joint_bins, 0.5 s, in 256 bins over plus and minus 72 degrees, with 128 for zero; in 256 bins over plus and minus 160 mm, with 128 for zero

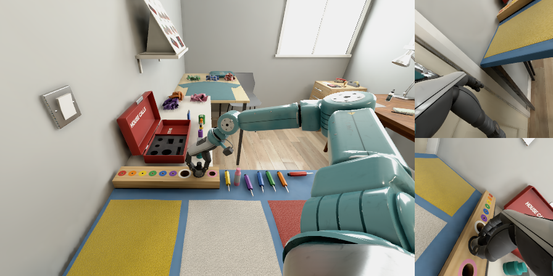R joints -39 97 32 104 102 -38 -19, 472 -419 920, 0 -1 -100, 86 50 0, 20, tips 16 28 125, 21 63 125, 4 63 125. L joints -3 4 -36 144 -24 -99 24, 330 107 849, 0 0 -100, -100 0 0, 96, tips 15 12 123, 21 -106 124, 4 -106 125. Torso joints 280. Base. Head -50 32. Camera 136 -69 1357, 55 -65 -53, -77 -64 0

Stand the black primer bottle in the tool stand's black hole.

127 129 127 128 129 130 127 14 128 128 128 128 128 128 128 128 128 128 128 128 128 128 128 128 255 128 128 128 128 128 128 128 128 128 128 128 128 128 128 128
